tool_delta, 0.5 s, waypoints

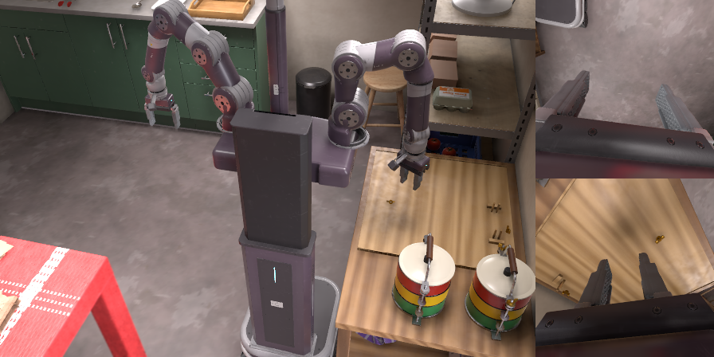R 419 1177 1273, 6 100 6, -69 0 72, 40. L -453 1129 1606, 0 100 0, -96 0 27, 94. Base. Camera 1396, -3 67 75, 100 5 0

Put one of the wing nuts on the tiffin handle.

R440594556498509433500 L499500500 B500500500
